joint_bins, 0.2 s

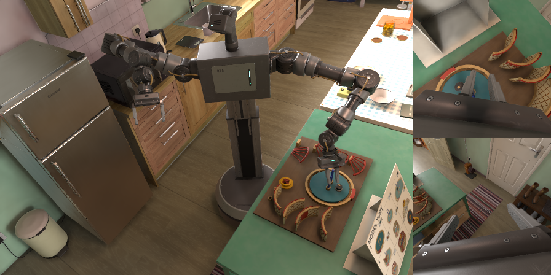R joints 5 118 23 144 -52 -4 -46, 444 -385 537, 76 14 -64, 35 -91 21, 110. L joints 75 68 -103 112 -40 -39 -50, 527 429 167, 55 10 -83, 18 -98 1, 28. Torso joints 899. Base. Camera 1461 110 1437, -69 -17 -70, -9 98 -15

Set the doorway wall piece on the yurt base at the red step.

128 128 128 128 128 128 128 255 131 107 131 123 92 114 186 64 128 128 128 128
